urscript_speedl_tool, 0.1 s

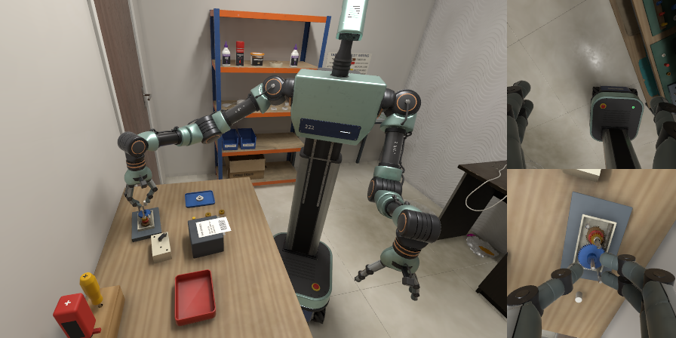R -388 604 731, -3 100 -3, -78 -4 -62, 18, tips 0 -18 145, 12 17 147, -12 18 146. L 418 639 437, 0 100 0, -96 0 28, 126, tips 0 75 145, 12 -74 147, -12 -74 147. Base. Camera 724, 3 52 86, 100 -5 0

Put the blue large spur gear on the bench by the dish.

speedl(in_tool([-0.017, 0.000, 0.009, 0.00, 0.00, 0.00]), a=5) # right
rq_move(230) # right
set_thumb([0.000, -0.067, 0.030]) # right
set_index([0.000, 0.059, 0.021]) # right
set_middle([0.000, 0.050, 0.021]) # right
speedl(in_tool([0.000, 0.000, 0.000, 0.00, 0.00, 0.00]), a=5) # left
rq_move(0) # left
set_thumb([0.000, 0.000, 0.000]) # left
set_index([0.000, 0.000, 0.000]) # left
set_middle([0.000, 0.000, 0.000]) # left
set_base([0.000, 0.000, 0.00])
